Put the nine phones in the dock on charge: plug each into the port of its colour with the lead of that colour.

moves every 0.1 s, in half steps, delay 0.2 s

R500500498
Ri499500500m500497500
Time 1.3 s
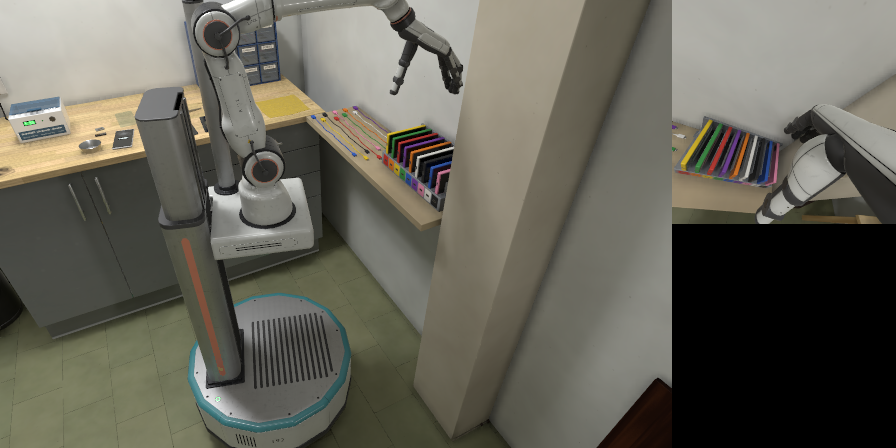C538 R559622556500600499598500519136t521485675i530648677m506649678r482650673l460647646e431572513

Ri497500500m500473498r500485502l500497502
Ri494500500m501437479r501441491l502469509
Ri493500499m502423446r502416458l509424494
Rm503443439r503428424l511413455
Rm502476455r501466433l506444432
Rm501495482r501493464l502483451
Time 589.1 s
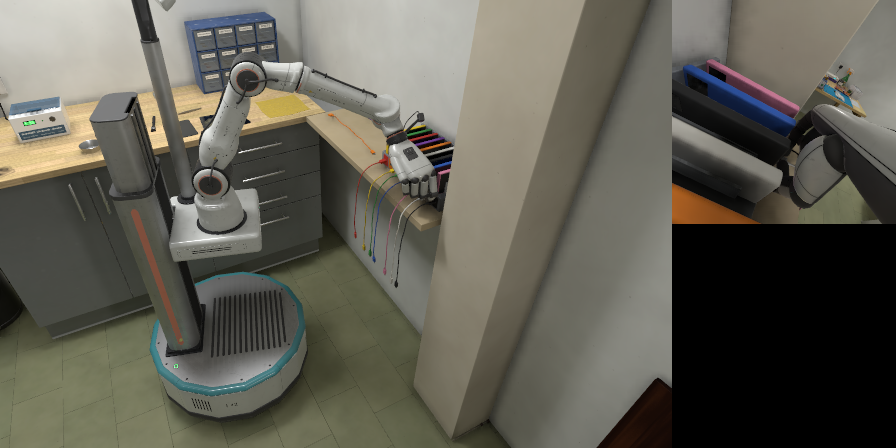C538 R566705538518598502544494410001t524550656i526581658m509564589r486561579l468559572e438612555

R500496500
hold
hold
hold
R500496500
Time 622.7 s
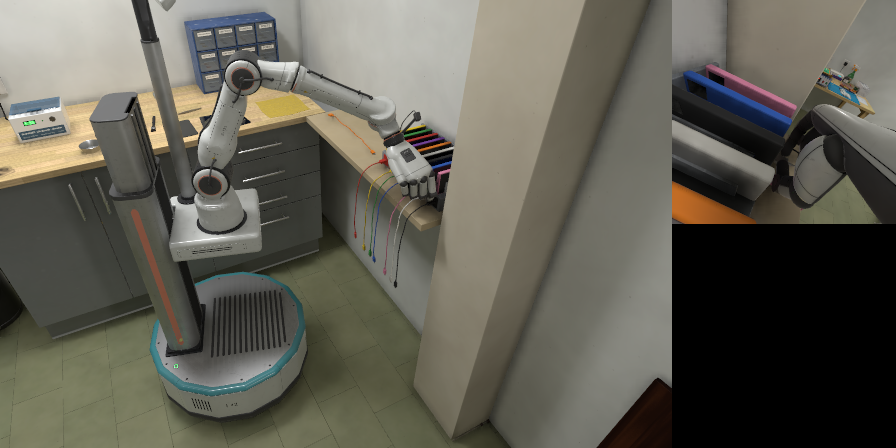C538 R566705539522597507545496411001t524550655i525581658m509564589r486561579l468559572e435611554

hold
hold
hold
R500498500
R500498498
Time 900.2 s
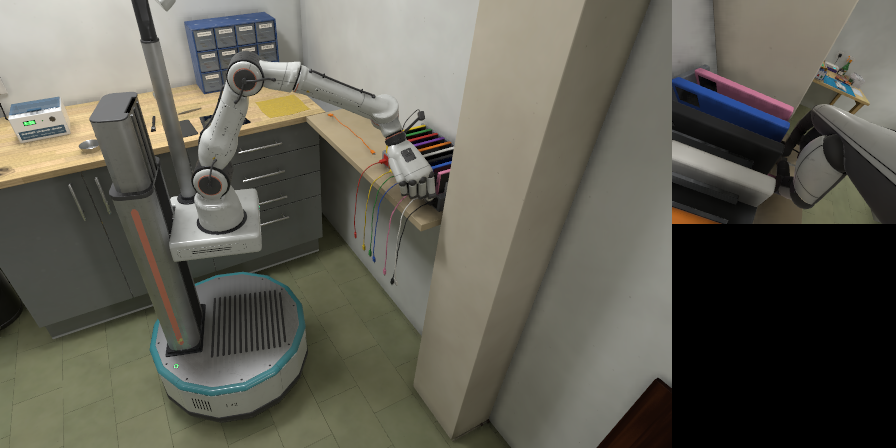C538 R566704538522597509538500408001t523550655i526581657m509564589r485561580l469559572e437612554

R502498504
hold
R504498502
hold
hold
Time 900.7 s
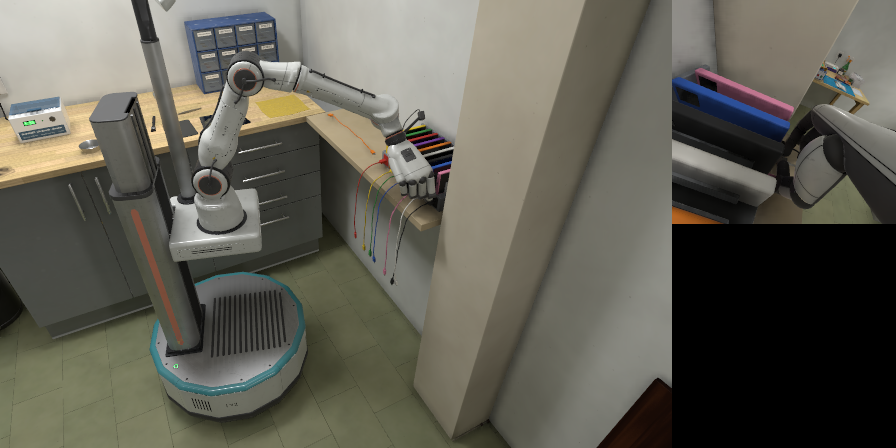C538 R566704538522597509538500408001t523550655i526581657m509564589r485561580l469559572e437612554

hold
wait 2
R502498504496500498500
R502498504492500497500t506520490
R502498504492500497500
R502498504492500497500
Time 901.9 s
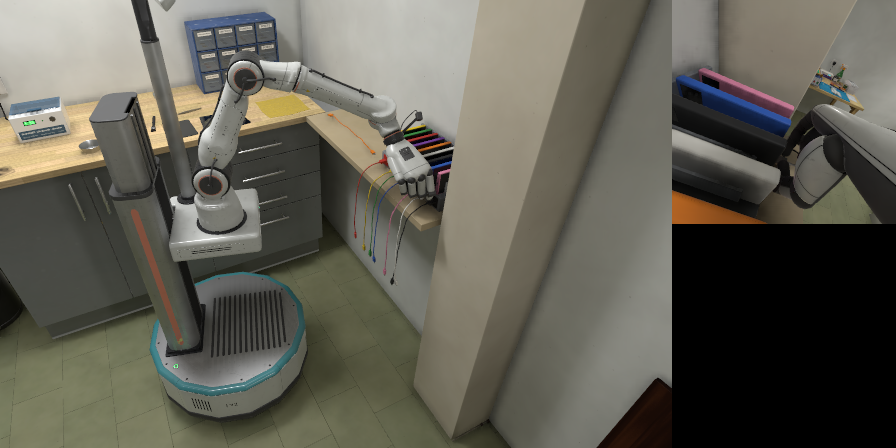C538 R566704538525597503538493408001t523550655i526581657m509564589r485561580l469559572e436612556

R504498500504500502500
R504498500508500503500
R504498500508498503500
R504498500508498503500
R504498500510500505500
R504498500510500505500
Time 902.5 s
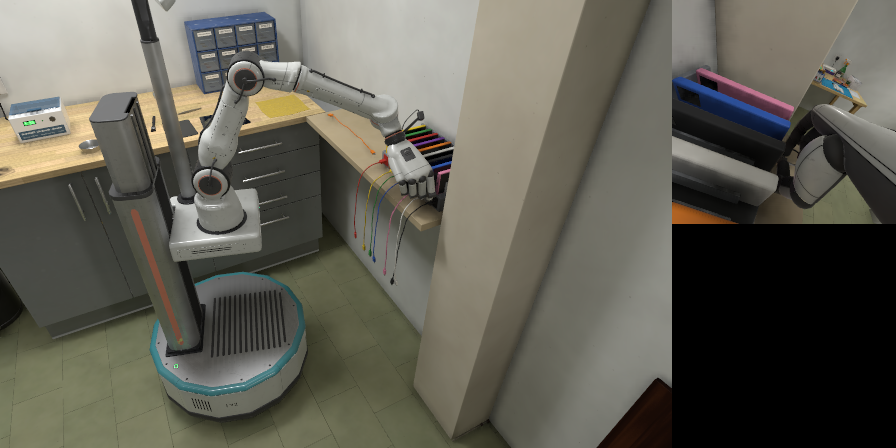C538 R566704538523597507538498408001t523550655i526581657m509564589r485561580l469559572e437612555

hold
hold
hold
hold
hold
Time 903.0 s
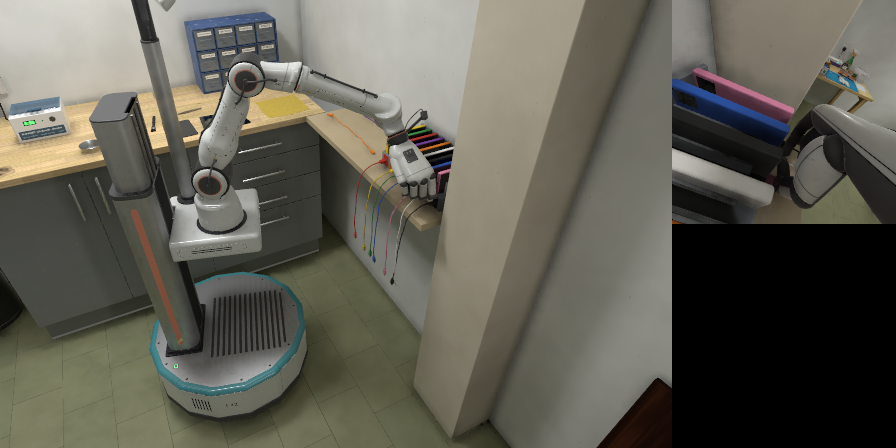C538 R566704538520597513538505408001t523550655i526581657m509564589r485561580l469559572e438612554

Rt507522488i504481489
R504498504498500498500
Ri504480488
R504496504498500498500
hold
R502498502498500500500
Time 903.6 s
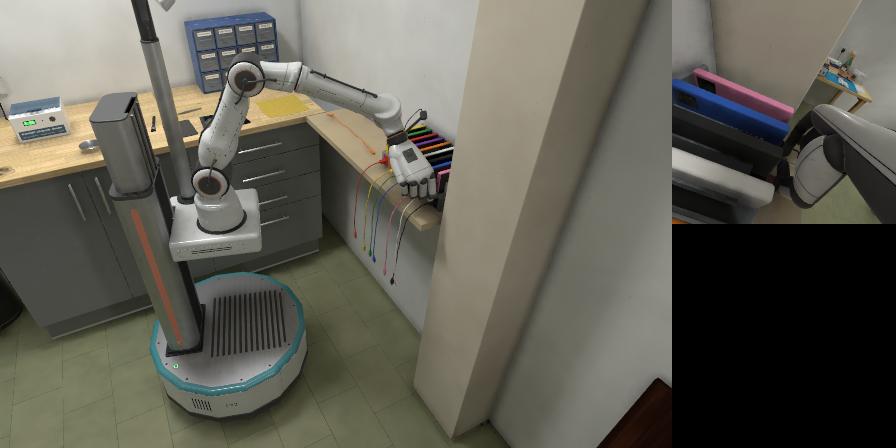C538 R566704538521597512538503408001t524550655i527581657m509564589r485561580l469559572e437612554

hold
hold
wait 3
R500498502500500498500
R500498502500500496500
R500496500500500496500
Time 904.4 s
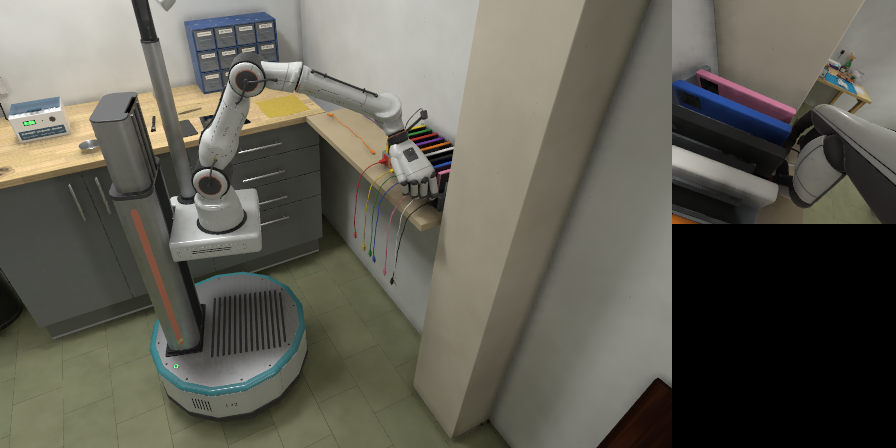C538 R567704539521597511538502408000t525551655i528581657m509564589r485561580l469559572e438612554

R500498500500500496500
R500498502
R500498502502500498500
R502498502502500498500
hold
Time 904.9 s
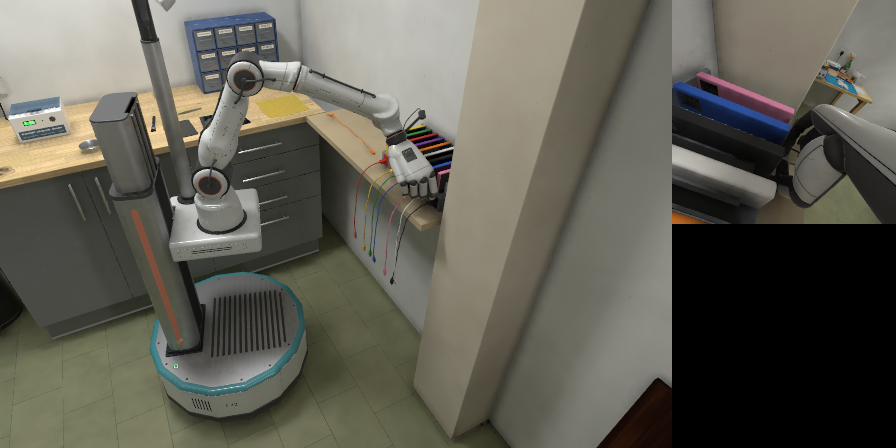C538 R567704539523597511538501408000t525551655i528581657m509564589r485561580l469559572e437612554

hold
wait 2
R500498502498500500500
R500500502498500502500
R500500502498500504500t506522488
R502500500498500504500
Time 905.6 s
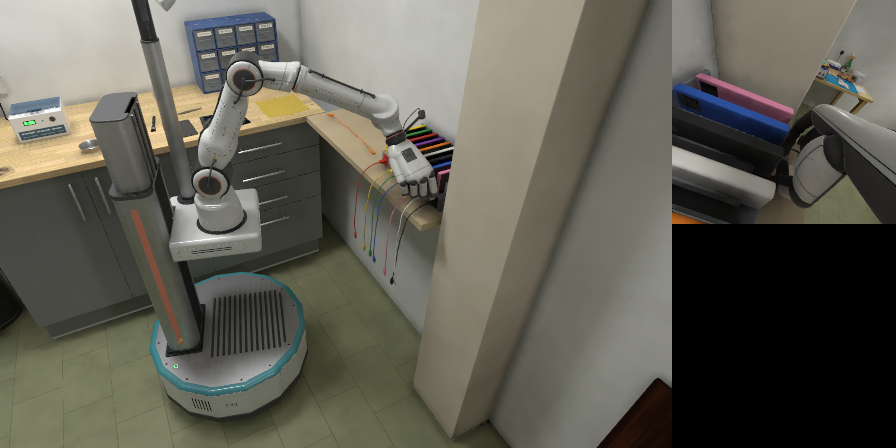C538 R567704539524596511538501408000t525551655i528581658m509564589r485561580l469559572e436612554

R500502500498500504500
R500502500498500504500
hold
hold
hold
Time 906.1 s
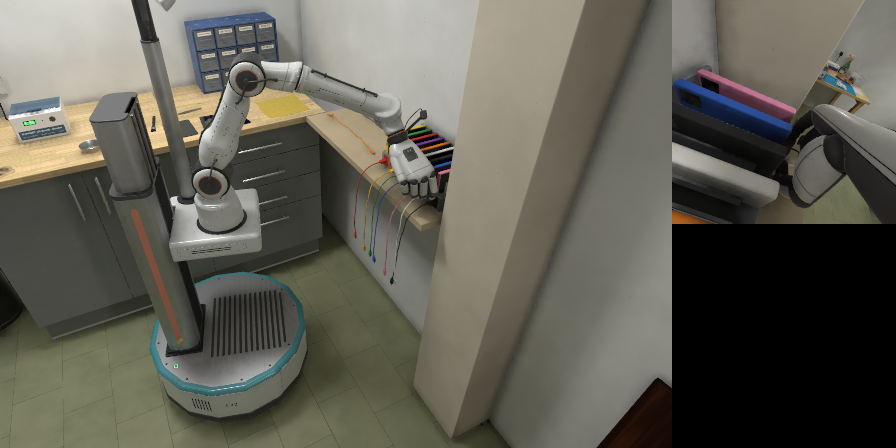C538 R566704539520597510538501407000t527551655i528581657m509564589r485561580l469559572e438612554

hold
hold
R500498498
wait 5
R498498498500498498500
R498498498502494496500
R498498498502494496500
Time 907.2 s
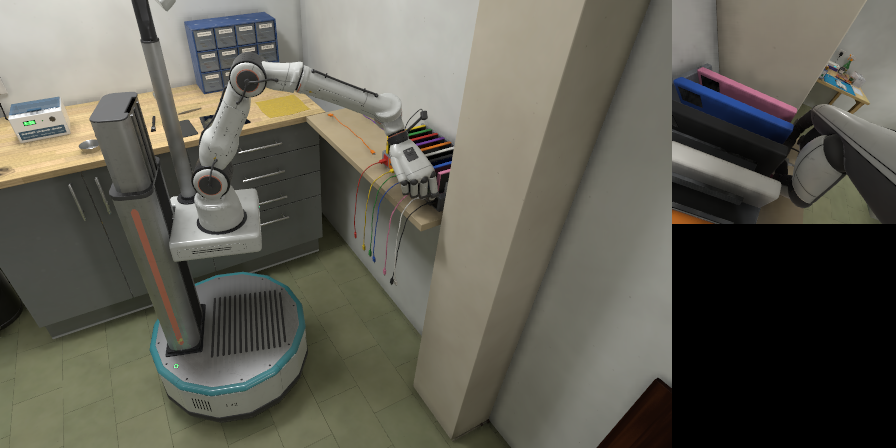C538 R566704539520597510538501408000t527551655i528581657m509564589r485561580l469559572e438612555

R498498498502494496500
R498498498502494496500
R498498498502494496500
hold
R500496498
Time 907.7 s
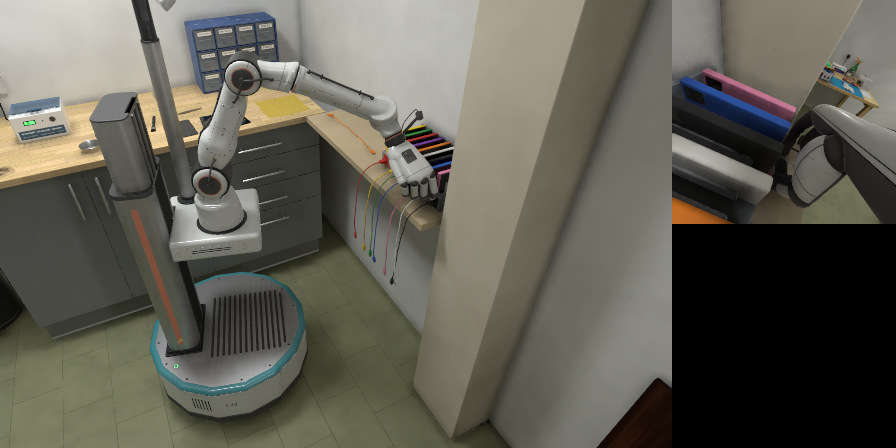C538 R566704539523597512544501410000t528551655i528581658m509564589r485561580l469559572e435611554

hold
hold
hold
R500498498500498500500
R500498498500496500500
R500498498500494500500
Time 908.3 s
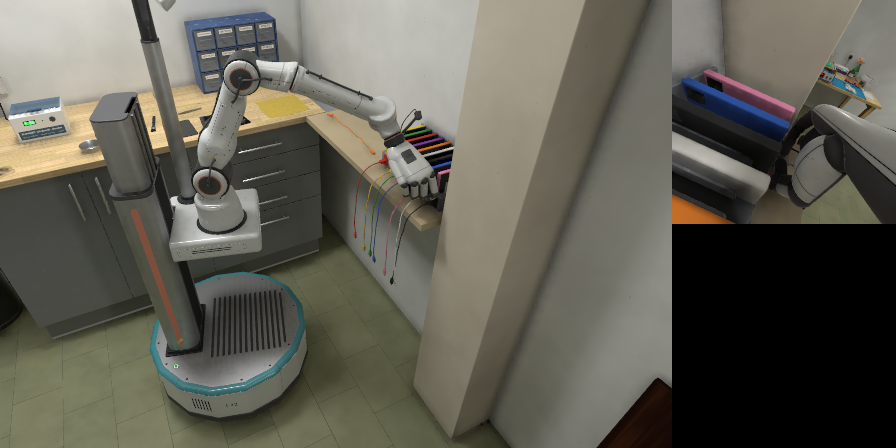C538 R566704539523596513545501411000t528551655i528581657m509564589r485561580l469559572e435611553

R500498498500494500500
R500498500500494500500
R500498500500494500500
Rt502521488i502479487
hold
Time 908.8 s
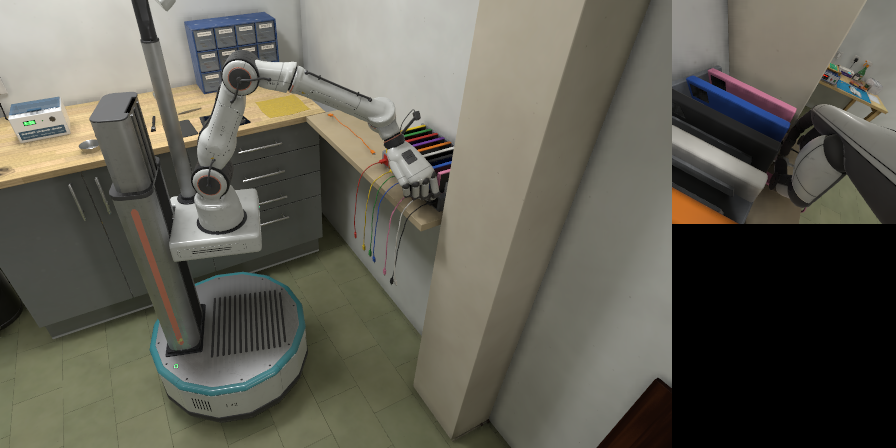C538 R566704539522596514549501413000t528551655i528581657m509564589r485561580l469559572e434610553

hold
Ri504480488
hold
hold
Rt502519490i504483489
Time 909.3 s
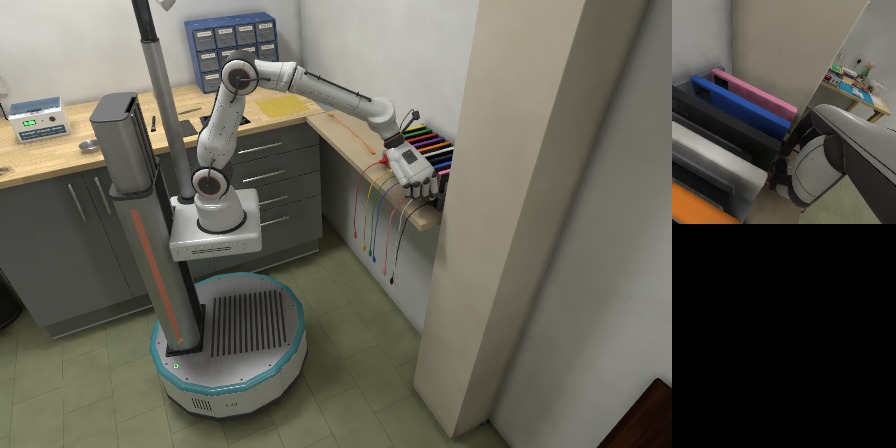C538 R566704539522596514551501414001t528550655i526581657m509564589r485561580l469559572e434610553

Rt501517492i503484491
Rt501516492i502485491
Rt501514493
Ri502487493
R500498500t501514493
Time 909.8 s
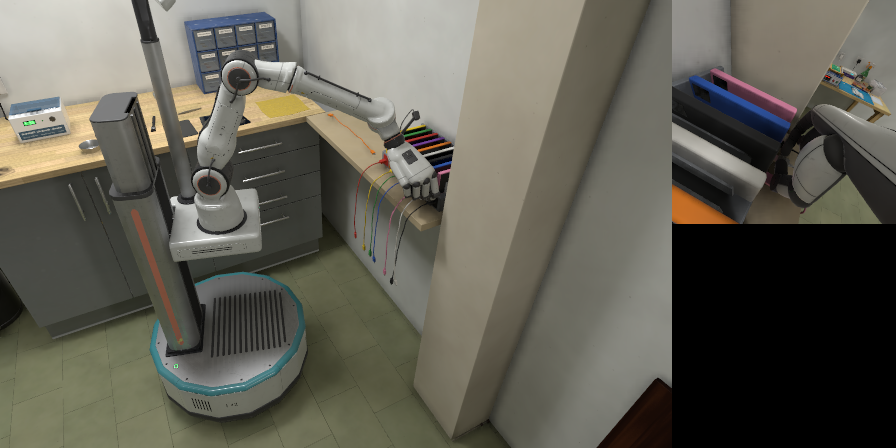C538 R567704539522596514551501414001t527550656i526581657m509564589r485561580l469559572e434610553

Rt501513493i503488493
hold
hold
hold
Rt500512494
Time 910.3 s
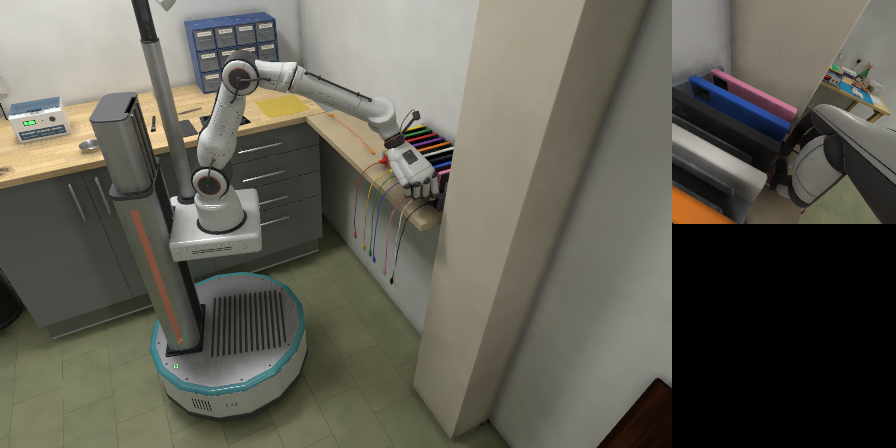C538 R567704539522596514550501414001t527550655i526581657m509564589r485561580l469559572e434610553

Ri501488494
hold
hold
hold
hold
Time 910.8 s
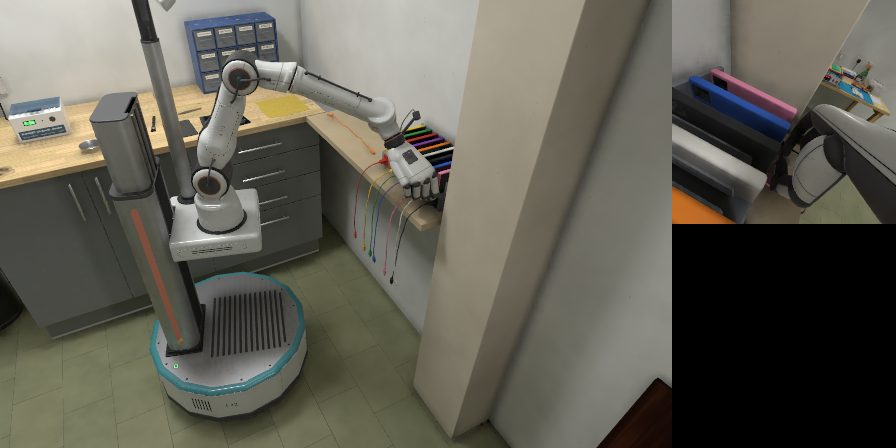C538 R567704539522596514550501414001t527550656i526581657m509564589r485561580l469559572e434610553

R498500502
hold
hold
hold
R498498502
hold
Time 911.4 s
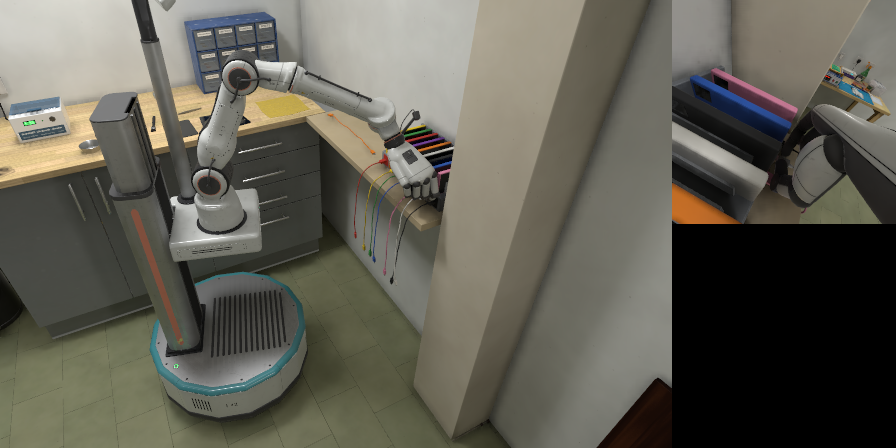C538 R567704539522596514550501414001t527550656i526581657m509564589r485561580l469559572e434610553

hold
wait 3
Rt500513493i503487492
R500500500
R500500500500500502500
hold
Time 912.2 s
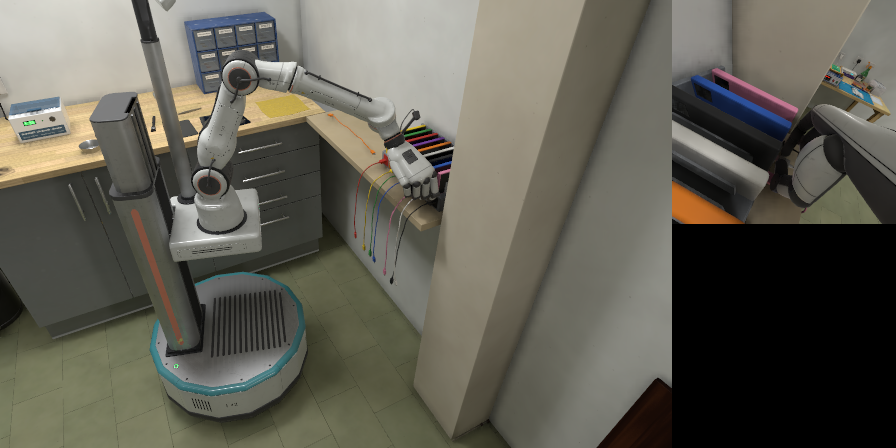C538 R567704539522596514551501414001t527550655i526581658m509564589r485561580l469559572e434610553

hold
R500500500
hold
hold
hold
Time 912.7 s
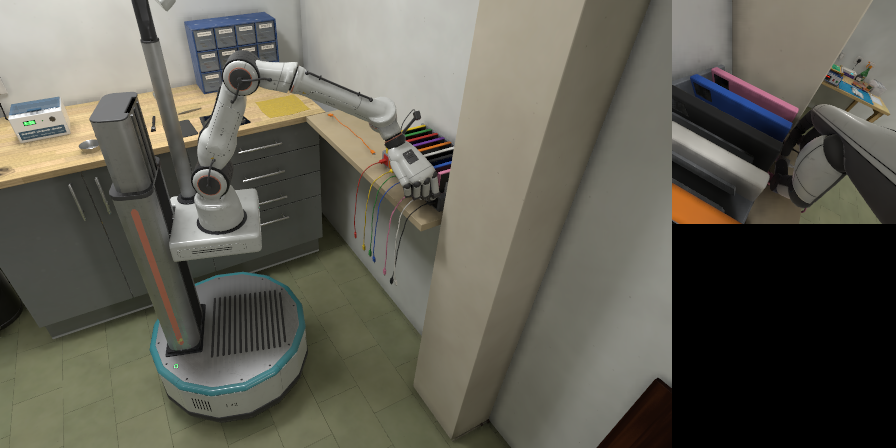C538 R567704539521597514550502414001t527550655i526581657m509564589r485561580l469559572e434611553

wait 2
R500498500500500502500
R500498500502500504500t499514493i502487493
R500498500504500504500
R500498500506500502500
R498498500506500502500
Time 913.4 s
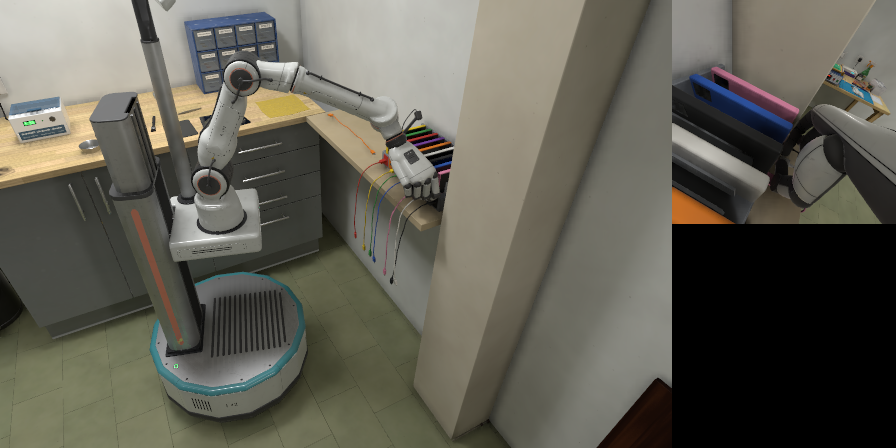C538 R567704539520597515550503414001t526550656i526581657m509564589r485561580l469559572e435611553

R498498498504500502500
hold
R500498498
hold
hold
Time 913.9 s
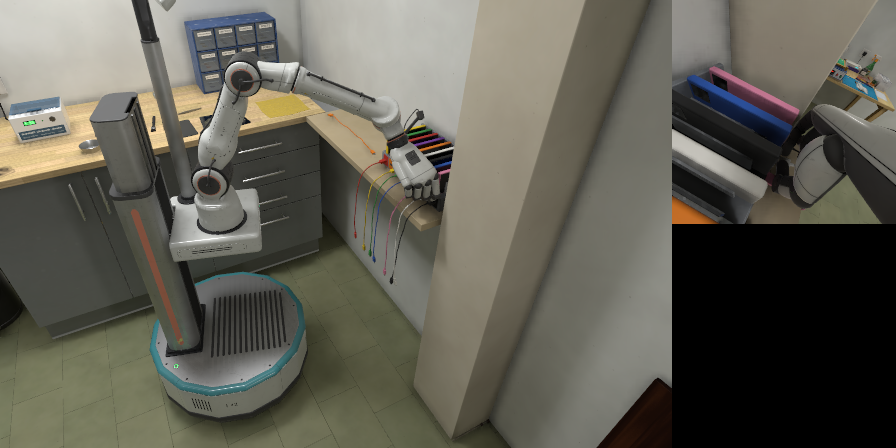C538 R567704539518597519550507414001t524550656i526581657m509564589r485561580l469559572e436611552

hold
R494498498t502512494i502488494
R490498497t501511494i501489494
R485498493i501490495
R483498491498500500500t501510495
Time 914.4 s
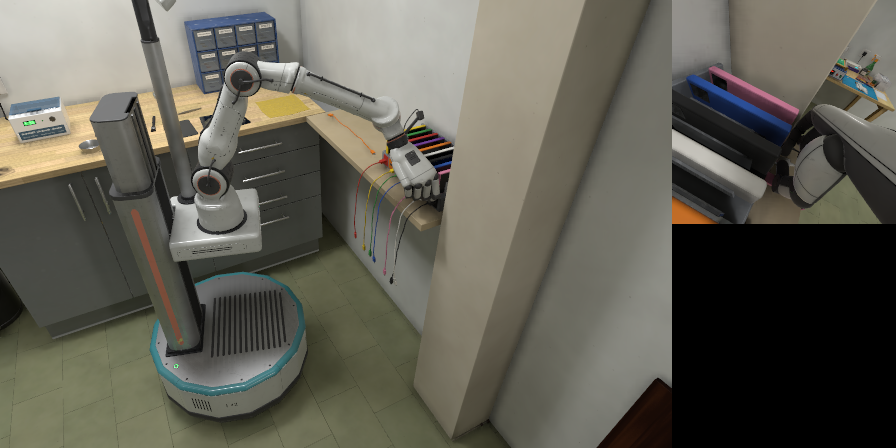C538 R566704539518597519550507414001t524550656i527581657m509564589r485561580l469559572e436611552

R479500492492498501500i502491495
R479500494486498501500t501509495
R480498496482498503500
R483500493480498504500i501492496
R486504495484498501500
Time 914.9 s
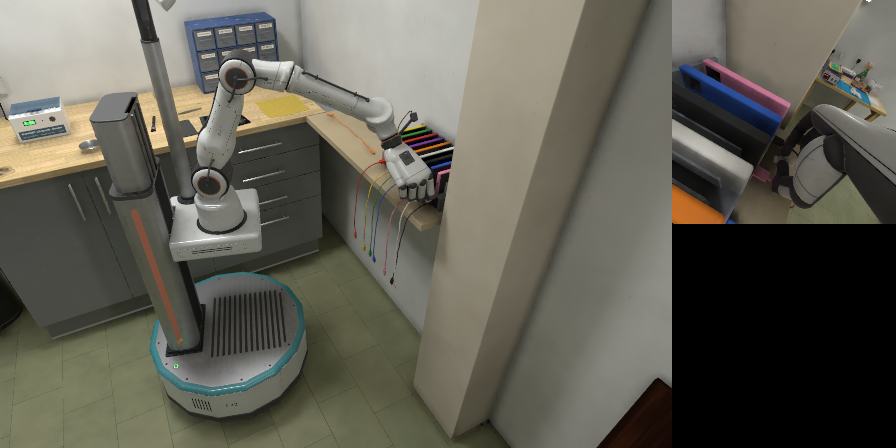C538 R562705537518598512551501414001t524550655i526581657m509564589r485561580l469559572e432610552

R488510497490500501500
R492512497
R494514498
R496510498
R496506498
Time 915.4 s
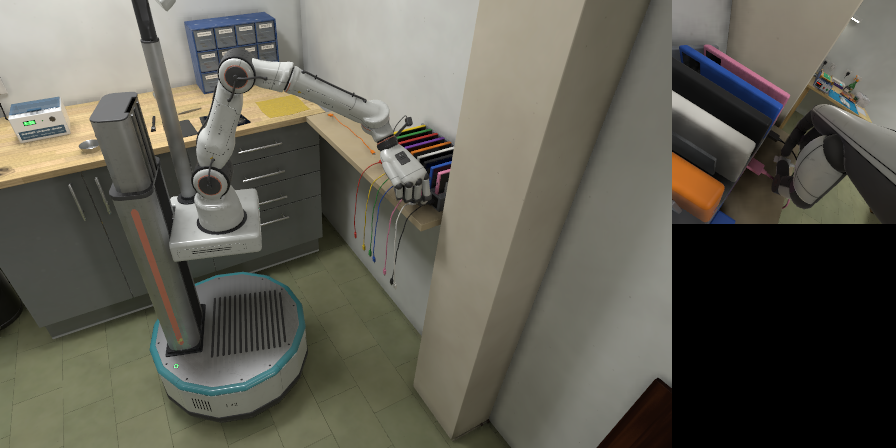C538 R559707535517599502552493415001t524550655i526581657m509564589r485561580l469559572e431609554

hold
hold
hold
hold
hold
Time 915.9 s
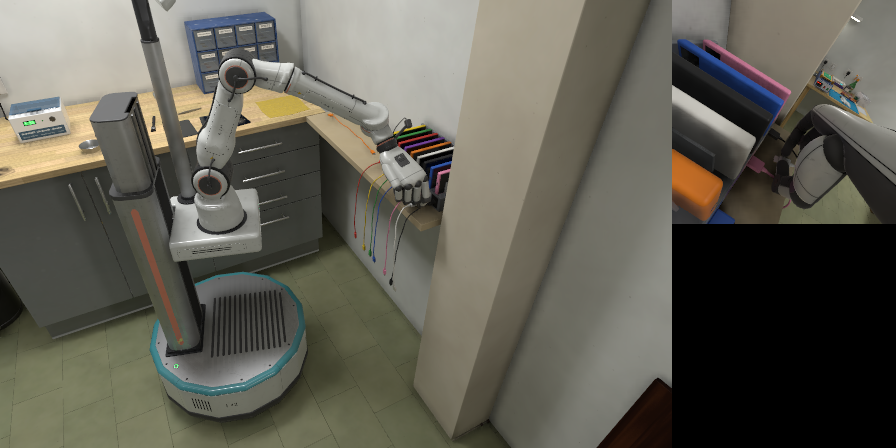C538 R559708535517599502552493415001t524550655i526581657m509564589r485561580l469559572e432609554

hold
hold
R498500500
R498502500
R498506500
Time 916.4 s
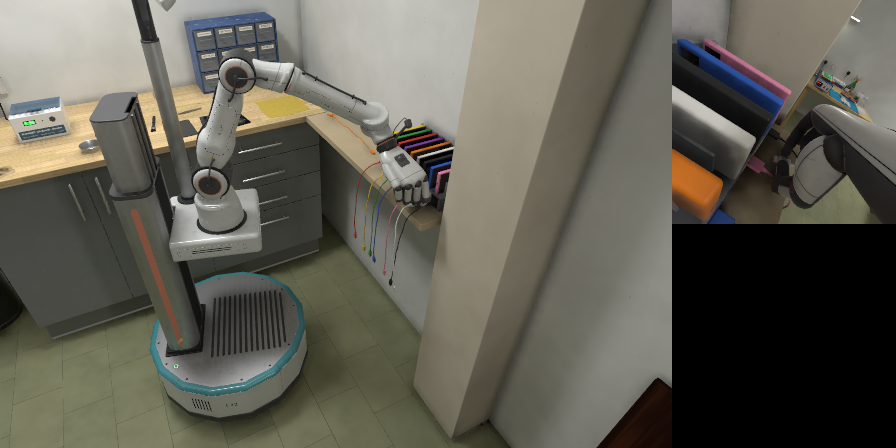C538 R559708535517599502552493415001t524550655i526581657m509564589r485561580l469559572e432609554

hold
hold
hold
hold
hold
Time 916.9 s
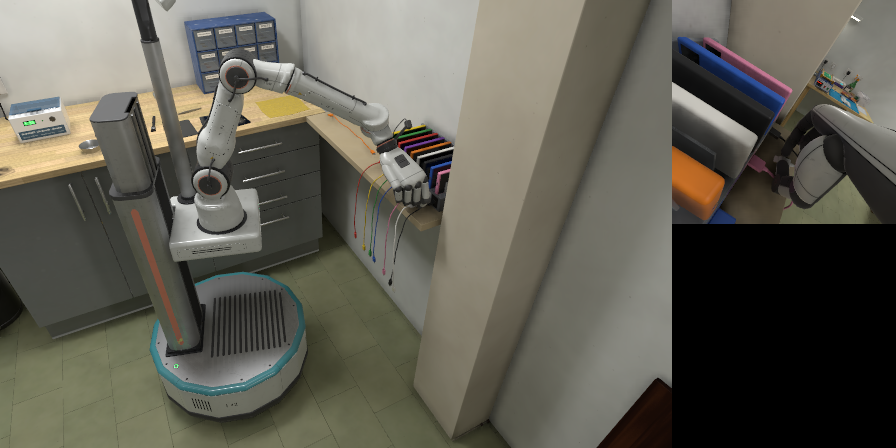C538 R559709535517599502552493415001t524550655i526581657m509564589r485561580l469559572e432610554

hold
R498502498
R498504498
hold
hold
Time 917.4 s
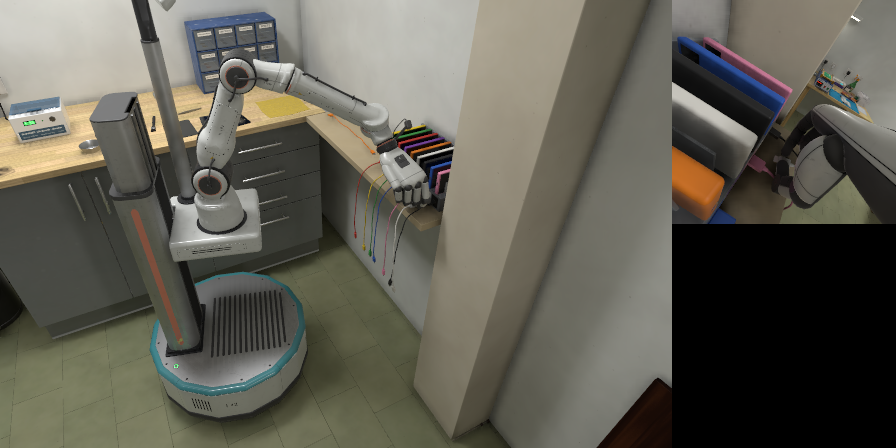C538 R559709535517599502552493415001t524550655i526581657m509564589r485561580l469559572e432610554

hold
hold
hold
R498502500
R498504500
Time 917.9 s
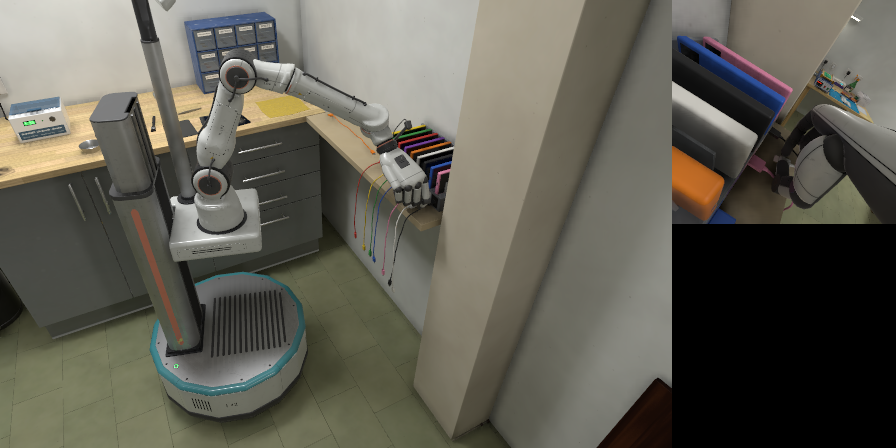C538 R559709535517599502552493415001t524550655i526581657m509564589r485561580l469559572e432610554

hold
hold
hold
hold
hold
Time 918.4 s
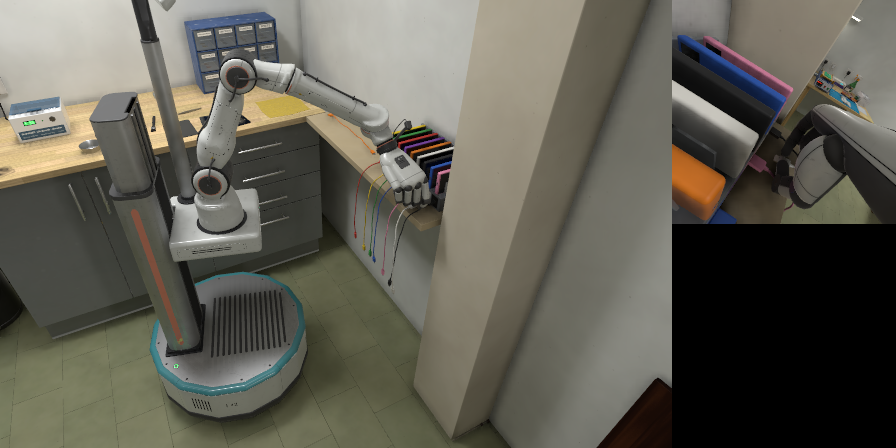C538 R559710535517599502552493415001t524550655i526581657m509564589r485561580l469559572e432610554

R496504498
hold
R498504498
hold
hold
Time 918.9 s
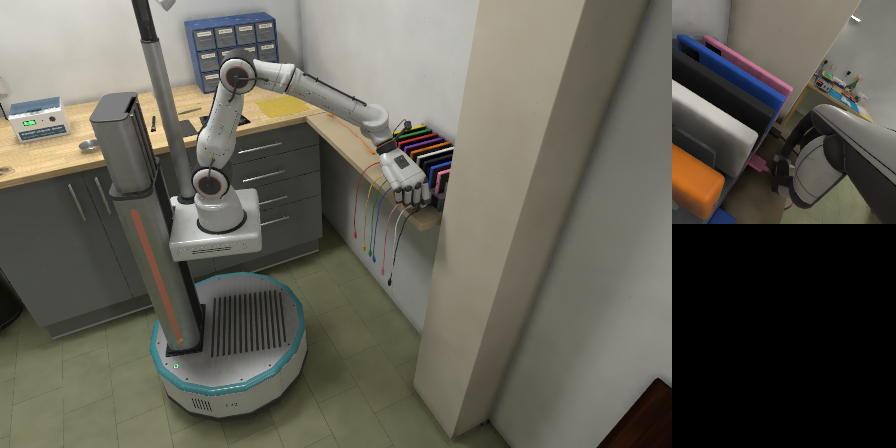C538 R559710535517599502552493415001t525550655i526581658m509564589r485561580l469559572e432610554

hold
hold
R498506500
hold
hold
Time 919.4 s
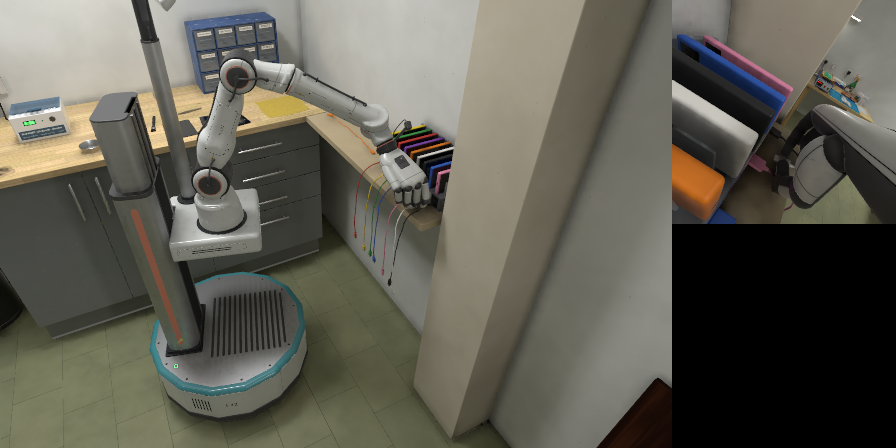C538 R559710535517599502552493415001t525550655i526581658m509564589r485561580l469559572e432610554

hold
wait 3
R496506498504500498500
R496506498506502496500
R496506498507504493500
R498504498507504493500
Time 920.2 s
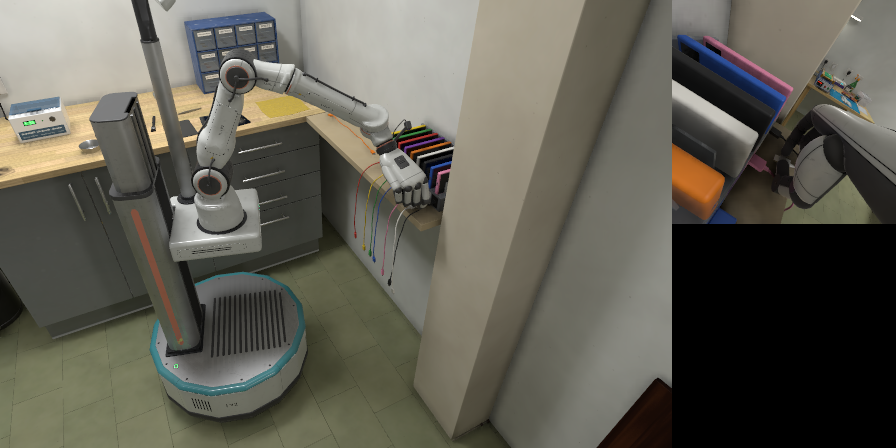C538 R559710535518598503552493415001t525550654i525582658m509564589r485561580l469559572e432610553

R496504496507504493500
R496504496507504493500
R496504496507504493500
R496502496506504496500
R498502498504502498500
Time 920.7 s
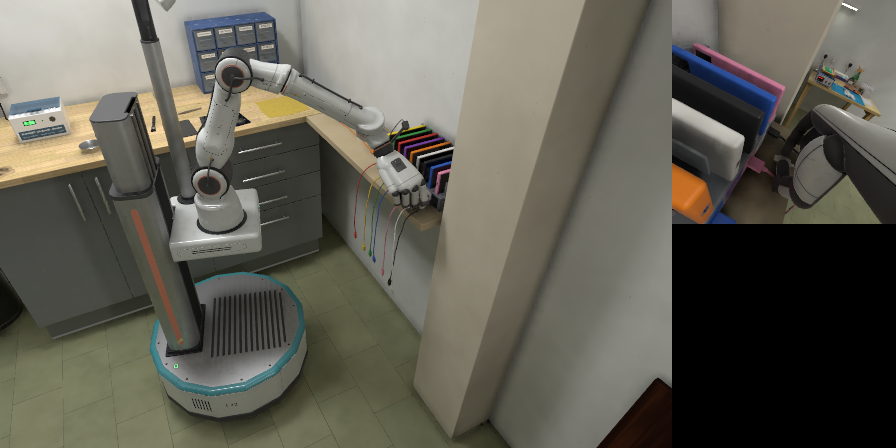C538 R559710535524597509549496413001t524550654i526581658m509564589r485561580l469559572e429609553

hold
hold
hold
hold
R498502500500500502500
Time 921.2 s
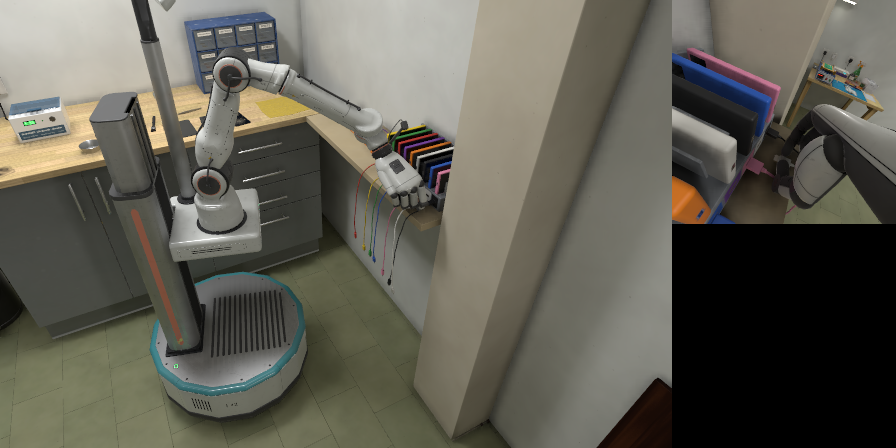C538 R559710535526596511548497412001t524550654i526581657m509564589r485561580l469559572e428608552

R498502500498500504500
hold
hold
hold
hold
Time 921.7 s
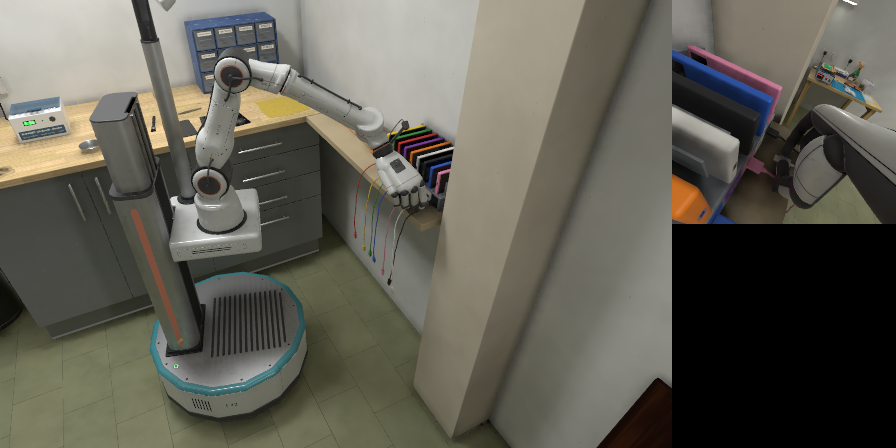C538 R559710535525596510548497412001t524550654i526581658m509564589r485561580l469559572e429609553

hold
R498498500t501510496i502489495
R500494498
R500490498i502489494
R500484500
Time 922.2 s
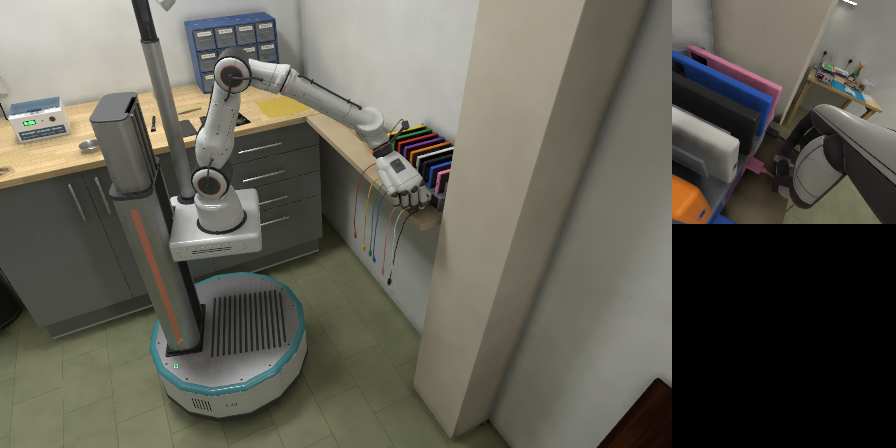C538 R559710535524596510548497412001t524550655i525581658m509564589r485561580l469559572e429609553

R500480502t502511495
R502482502
R508484503
R513486507
R513492507
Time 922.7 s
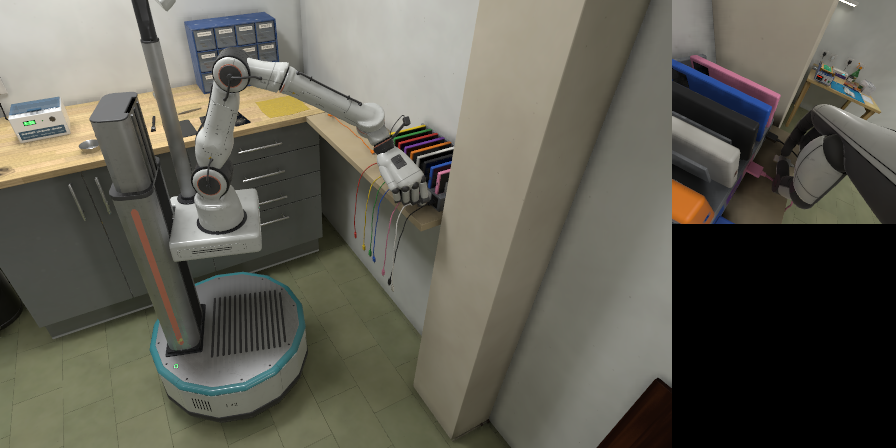C538 R560706535524596510548497412001t524550655i526581658m509564589r485561580l469559572e428608553

R511494507
R508498505
R508498503
R508498501
R504498502
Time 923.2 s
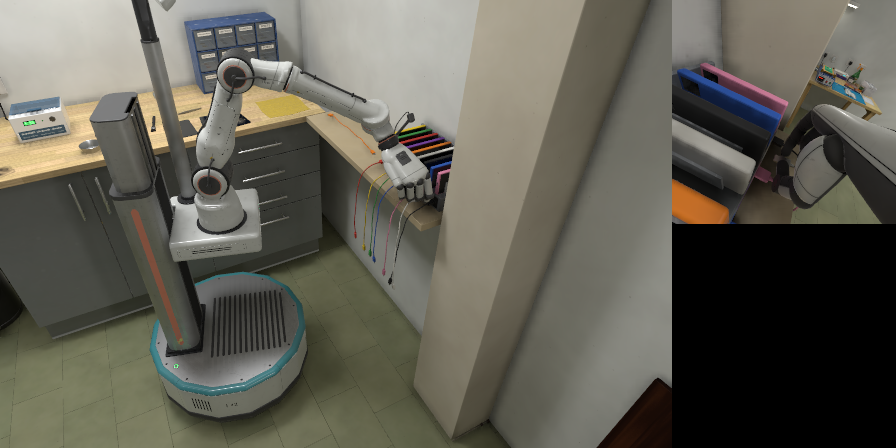C538 R563705537524596510548497412001t524550655i526581658m509564589r485561580l469559572e431609553

R500498502
hold
hold
hold
hold
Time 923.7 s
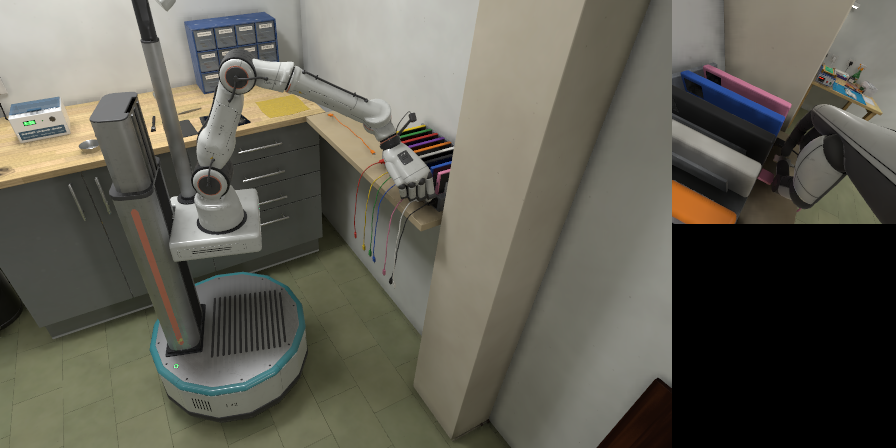C538 R564705538524596510548497412001t524550655i526581658m509564589r485561580l469559572e432610553

hold
hold
R502498500
R504496502
R506496503
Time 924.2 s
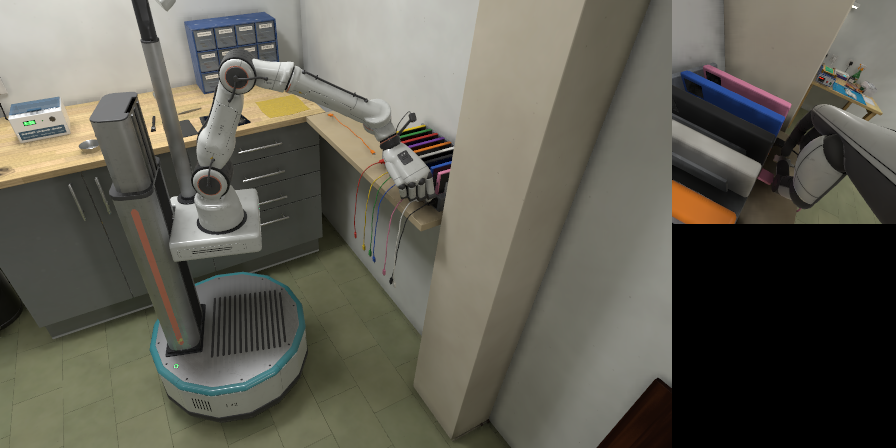C538 R564705538524596510548497412001t524550655i526581658m509564589r485561580l469559572e432610553

R504496506
hold
hold
hold
hold
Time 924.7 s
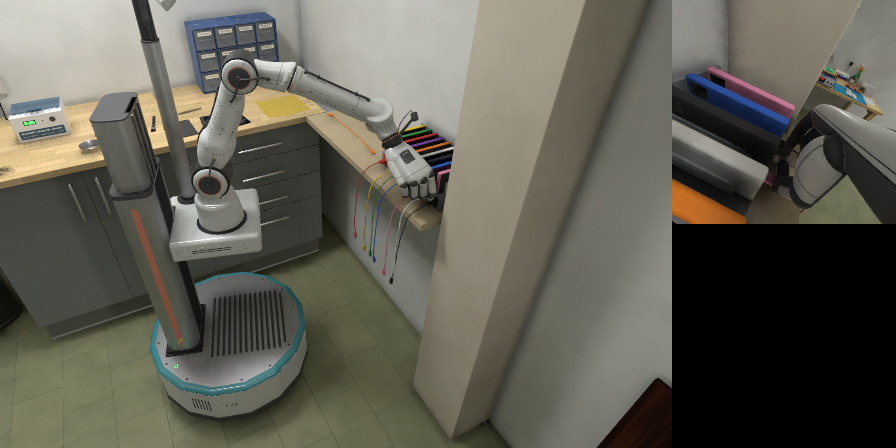C538 R566704539524596510548497412001t524550655i526581658m509564589r485561580l469559572e433610554

hold
R500496500
R502496500
R502496502
R502498502
hold
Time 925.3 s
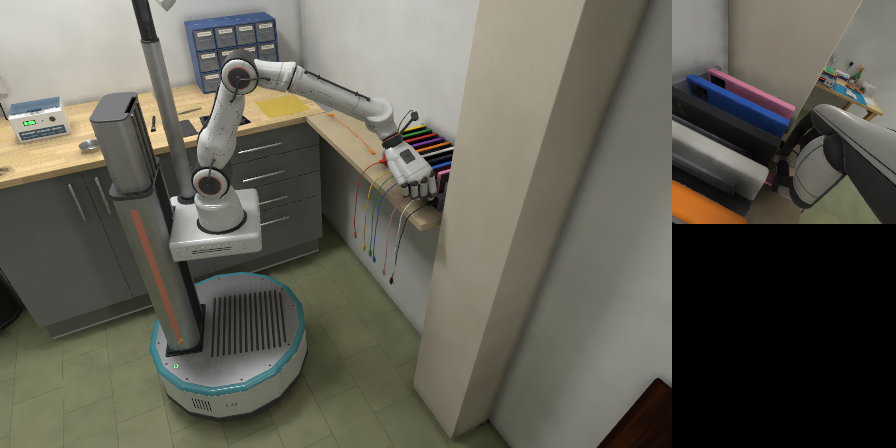C538 R566704539524596510548497412001t524550655i526581658m509564589r485561580l469559572e433610554

hold
hold
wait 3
R500498502
hold
R500498502
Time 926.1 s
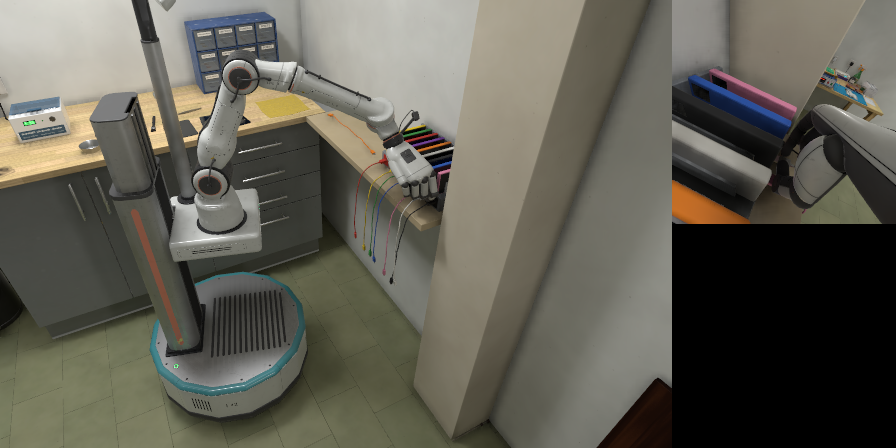C538 R567704539524596510548497412001t524550655i526581658m509564589r485561580l469559572e434610554

hold
hold
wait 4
R496498498
hold
hold
